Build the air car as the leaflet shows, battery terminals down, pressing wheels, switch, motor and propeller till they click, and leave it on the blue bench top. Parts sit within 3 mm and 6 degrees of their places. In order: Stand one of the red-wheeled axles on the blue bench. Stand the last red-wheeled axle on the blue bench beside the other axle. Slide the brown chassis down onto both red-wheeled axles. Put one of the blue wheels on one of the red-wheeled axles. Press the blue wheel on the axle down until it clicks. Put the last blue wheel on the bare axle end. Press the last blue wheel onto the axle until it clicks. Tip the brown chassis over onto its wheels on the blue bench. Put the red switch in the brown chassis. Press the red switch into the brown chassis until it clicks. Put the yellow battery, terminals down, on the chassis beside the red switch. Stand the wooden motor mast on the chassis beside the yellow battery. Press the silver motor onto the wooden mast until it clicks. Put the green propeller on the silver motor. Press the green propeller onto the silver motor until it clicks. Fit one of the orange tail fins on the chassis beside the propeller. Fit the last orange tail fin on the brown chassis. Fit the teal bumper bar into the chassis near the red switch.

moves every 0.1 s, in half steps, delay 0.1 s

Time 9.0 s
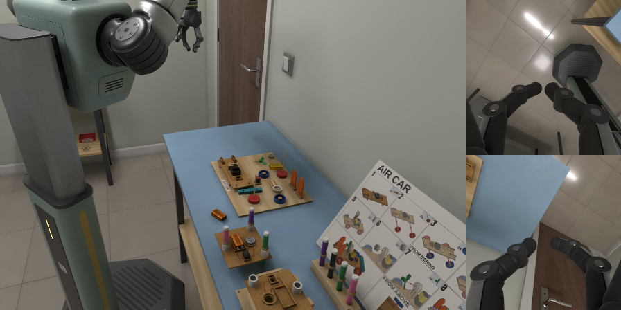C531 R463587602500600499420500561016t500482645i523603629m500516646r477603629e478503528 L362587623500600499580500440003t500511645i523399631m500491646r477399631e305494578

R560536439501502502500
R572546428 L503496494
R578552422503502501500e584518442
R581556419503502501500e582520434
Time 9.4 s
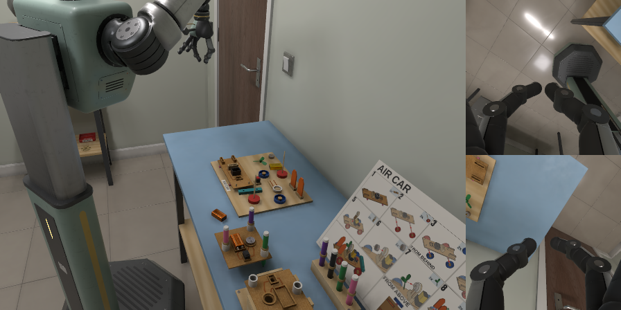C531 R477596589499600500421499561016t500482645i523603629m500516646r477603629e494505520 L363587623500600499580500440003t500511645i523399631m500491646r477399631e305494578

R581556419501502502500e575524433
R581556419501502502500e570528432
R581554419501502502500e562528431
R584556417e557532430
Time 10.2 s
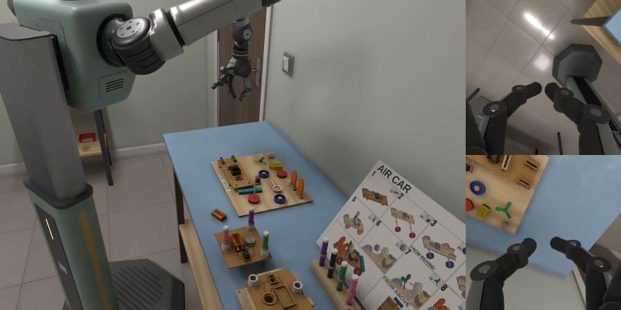C531 R512621555496600502423496563016t500482645i523603629m500516646r477603629e524519487 L362587623500600499580500440003t500511645i523399631m500491646r477399631e305494578

R582556418502502499500e532556421
R582556420502502499500e526560419
R582556420501502502500
R582554420501502502500
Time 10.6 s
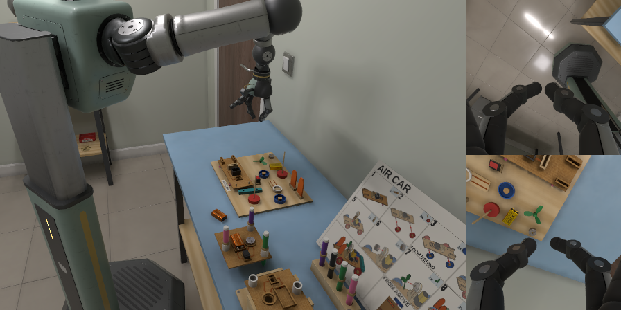C531 R530633537496600503424495564016t500482645i523603629m500516646r477603629e531533469 L362587623500600499580500440003t500511645i523399631m500491646r477399631e305494578

R580554421e505548440
R570550429502502499500e502546446
R560542439e500542459
R545528457e500526475
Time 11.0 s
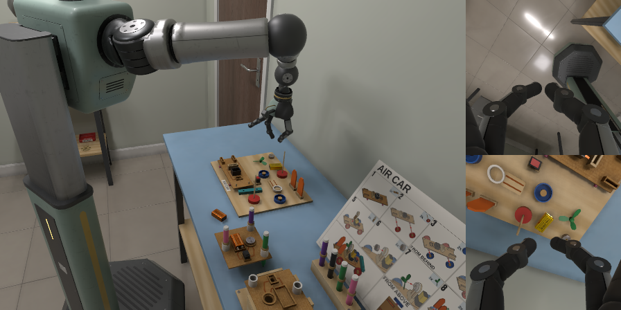C531 R546645521495600505425493565016t500482645i523603629m500516646r477603629e532543454 L363587622500600499580500440003t500511645i523399631m500491646r477399631e305494578

R526518472500502500500e500514491
R509506488e500506500
R501500497
hold
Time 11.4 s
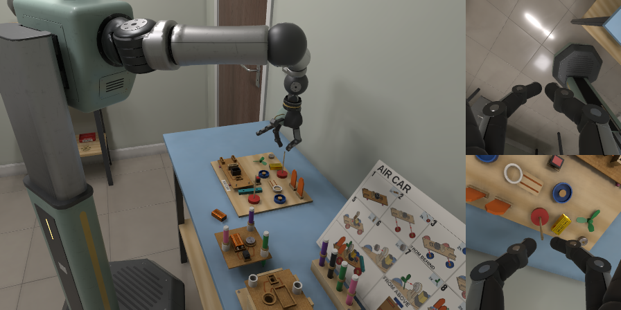C531 R552649516494600505425493566016t500482645i523603629m500516646r477603629e532547450 L363587622500600500580500440003t500511645i523399631m500491646r477399631e305493578

hold
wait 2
R498498501
R497498502
hold
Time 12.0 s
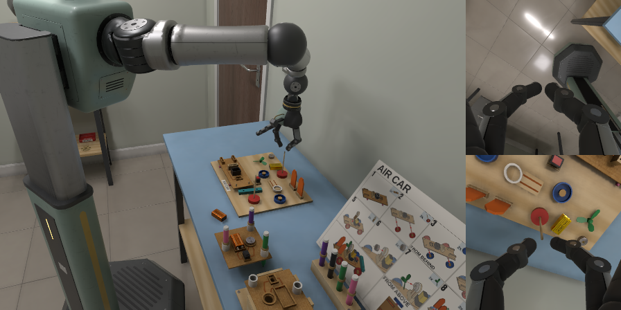C531 R552649516495600505425493566016t500482645i523603629m500516646r477603629e532547450 L363587622500600500580500440003t500511645i523399631m500491646r477399631e305493578

hold
hold
R502506499
R507516501500498500500
R504526500
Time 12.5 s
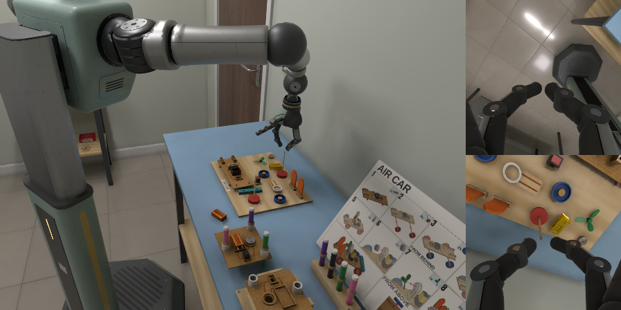C531 R552649517495600505425493566016t500482645i523603629m500516646r477603629e532547451 L363587622500600500580500440003t500511645i523399631m500491646r477399631e305493578

R500532500
R499530498
R499522498
R499510498
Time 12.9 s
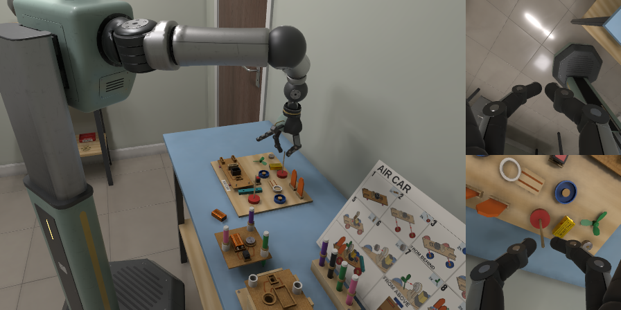C531 R552656517494600504425493566016t500482645i523603629m500516646r477603629e533549453 L363587623500600500580500440003t500511645i523399631m500491646r477399631e305493578

hold
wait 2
Rt500503500m500498500
Rt500505500m500496500
hold
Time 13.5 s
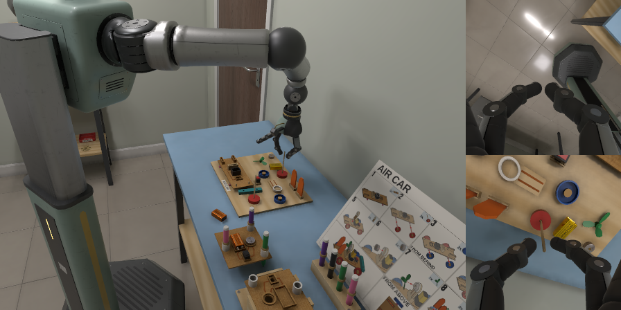C531 R553657517495600505425493566015t500483645i523603629m500516646r477603629e533550453 L363587622500600500580500440003t500511645i523399631m500491646r477399631e305493578

Rt500505500m500496500
Rt500505500m500496500
Rt500505500m500496500
Rt500505500m500496500
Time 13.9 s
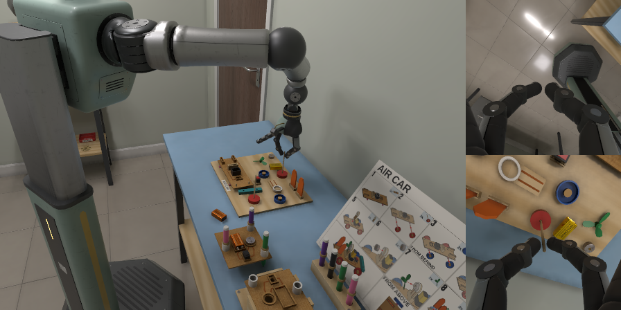C531 R553657517495600505425493566005t500488645i523603629m500511646r477603629e533550453 L363587622500600500580500440003t500511645i523399631m500491646r477399631e305493578

Rt500505500m500496500
Rt500502499i500499501m500496499r500499501
Rt500504497i500497502m500491496r500497502
Rt500507496i500494505m500487493r500494505
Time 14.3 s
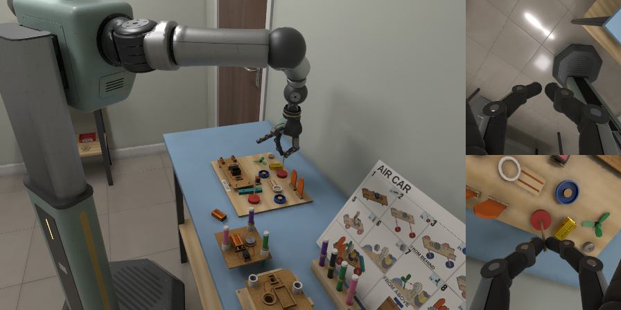C531 R553657517495600505425493566000t500491645i523602629m500509647r477602629e533550453 L363587622500600500580500440003t500511645i523399631m500491646r477399631e305493578

Ri500494505m500488494r500494505
R497492499i500494505m500490496r500494505
R497480499t500504498i500494505m500495498r500494505
R490460503t500503499i500493505m500496499r500493505
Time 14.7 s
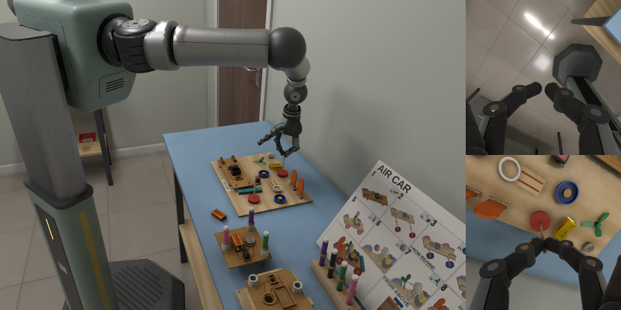C531 R552656517495600504425493565000t500492644i523595635m500508646r477595635e533550453 L363587623500600500580500440003t500511645i523399631m500491646r477399631e305493578

R479442512i500497502r500497502
R452448529i500500499m500495498r500500499
R421474551i500500499r500500499e503484535
R400492567i500498501r500498501e505488554
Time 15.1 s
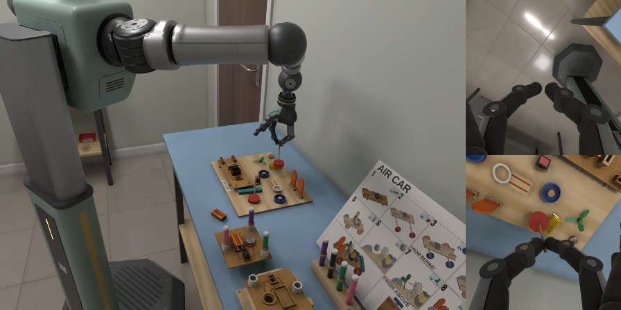C531 R545647521495600505425493566000t500492645i523591638m500509646r477591638e533547452 L363587622500600500580500440003t500511645i523399631m500491646r477399631e305493578

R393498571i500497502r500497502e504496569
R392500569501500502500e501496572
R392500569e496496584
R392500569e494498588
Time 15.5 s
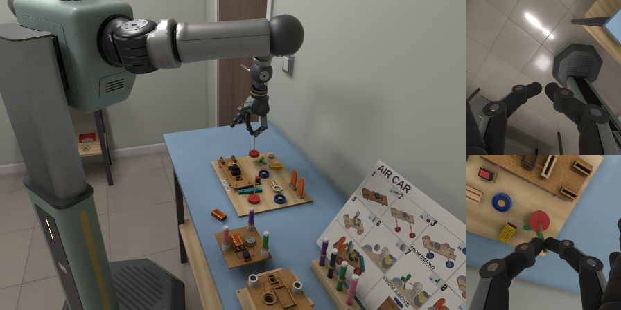C531 R523647537495600504425493566000t500492645i523588640m500508646r477588640e533545465 L363587623500600499580500440003t500511645i523399631m500491646r477399631e305494578

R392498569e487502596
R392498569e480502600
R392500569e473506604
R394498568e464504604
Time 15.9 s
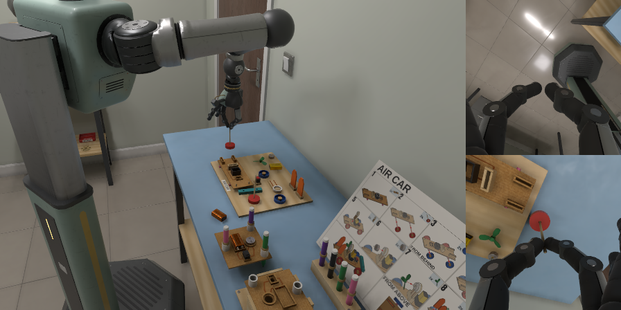C531 R500647553495600504425493566000t500492645i523588640m500508646r477588640e531545486 L362587623500600499580500440003t500511645i523399631m500491646r477399631e305494578

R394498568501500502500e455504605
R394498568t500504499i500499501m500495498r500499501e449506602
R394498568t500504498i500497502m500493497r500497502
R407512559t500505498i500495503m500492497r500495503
